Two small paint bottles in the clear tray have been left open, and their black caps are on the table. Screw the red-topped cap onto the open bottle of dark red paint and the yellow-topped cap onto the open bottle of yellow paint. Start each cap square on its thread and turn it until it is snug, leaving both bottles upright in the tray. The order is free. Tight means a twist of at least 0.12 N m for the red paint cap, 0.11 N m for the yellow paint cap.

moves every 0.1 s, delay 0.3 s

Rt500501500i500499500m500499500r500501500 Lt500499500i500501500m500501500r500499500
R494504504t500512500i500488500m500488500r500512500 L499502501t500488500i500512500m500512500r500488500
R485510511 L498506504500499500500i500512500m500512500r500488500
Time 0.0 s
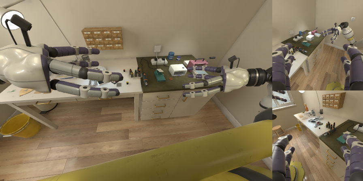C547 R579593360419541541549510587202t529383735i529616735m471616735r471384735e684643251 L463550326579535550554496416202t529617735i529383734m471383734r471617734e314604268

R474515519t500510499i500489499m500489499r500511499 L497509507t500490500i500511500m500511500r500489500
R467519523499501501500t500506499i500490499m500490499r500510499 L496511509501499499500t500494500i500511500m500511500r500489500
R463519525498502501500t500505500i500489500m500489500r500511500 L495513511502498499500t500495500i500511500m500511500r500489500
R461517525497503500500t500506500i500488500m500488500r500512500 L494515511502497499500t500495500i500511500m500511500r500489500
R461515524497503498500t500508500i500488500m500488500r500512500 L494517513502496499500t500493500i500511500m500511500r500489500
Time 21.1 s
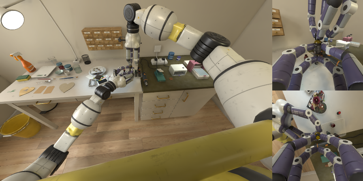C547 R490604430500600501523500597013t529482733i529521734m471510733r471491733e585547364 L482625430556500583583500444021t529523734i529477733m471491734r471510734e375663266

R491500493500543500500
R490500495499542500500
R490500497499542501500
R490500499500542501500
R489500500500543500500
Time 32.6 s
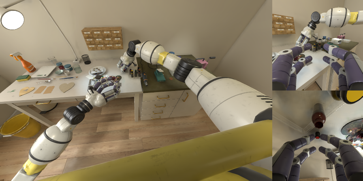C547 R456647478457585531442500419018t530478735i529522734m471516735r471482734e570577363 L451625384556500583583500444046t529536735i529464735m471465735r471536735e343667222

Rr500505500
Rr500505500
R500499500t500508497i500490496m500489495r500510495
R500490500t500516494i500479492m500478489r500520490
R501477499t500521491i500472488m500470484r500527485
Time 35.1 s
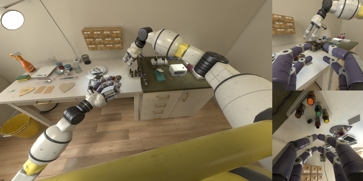C547 R474623464454585526451500413000t530489734i529511734m471511735r471489735e599569364 L451625384556500583583500444046t529536735i529464735m471465735r471536735e343667222

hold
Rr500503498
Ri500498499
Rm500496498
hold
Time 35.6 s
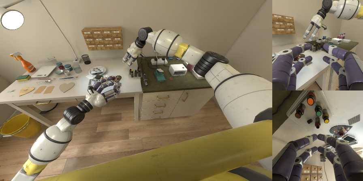C547 R474623464454585526451500413000t530489734i529511734m471511735r471489735e599569364 L451625384556500583583500444046t529536735i529464735m471465735r471536735e343667222

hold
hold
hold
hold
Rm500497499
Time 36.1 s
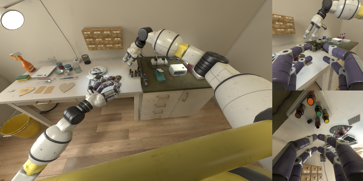C547 R474623464454585526451500413000t530489734i529512734m471511734r471489734e599569364 L451625384556500583583500444046t529536735i529464735m471465735r471536735e343667222

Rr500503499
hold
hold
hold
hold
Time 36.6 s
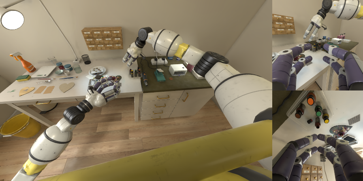C547 R474623464454585526451500413000t530489734i529512734m471511734r471489734e599569364 L451625384556500583583500444046t529536735i529464735m471465735r471536735e343667222

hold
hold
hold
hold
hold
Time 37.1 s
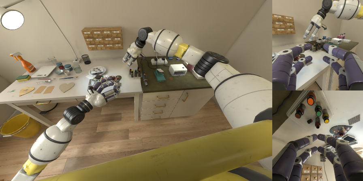C547 R474623464454585526451500413000t530489734i529512734m471511734r471489734e599569364 L451625384556500583583500444046t529536735i529464735m471465735r471536735e343667222

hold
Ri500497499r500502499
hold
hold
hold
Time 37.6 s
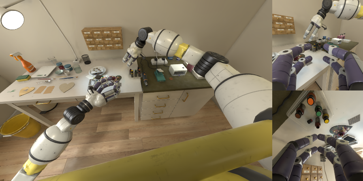C547 R474623464454585526451500413000t530489734i529512734m471511734r471489734e599569364 L451625384556500583583500444046t529536735i529464735m471465735r471536735e343667222

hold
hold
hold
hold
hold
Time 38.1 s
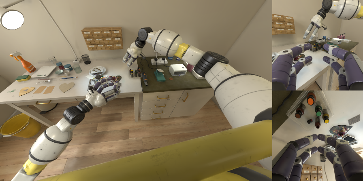C547 R474623464454585526451500413000t530489734i529512734m471511734r471489734e599569364 L451625384556500583583500444046t529536735i529464735m471465735r471536735e343667222

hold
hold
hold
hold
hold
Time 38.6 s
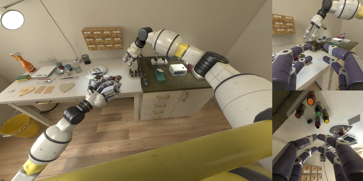C547 R474623464454585526451500413000t530489734i529512734m471511734r471489734e599569364 L451625384556500583583500444046t529536735i529464735m471465735r471536735e343667222

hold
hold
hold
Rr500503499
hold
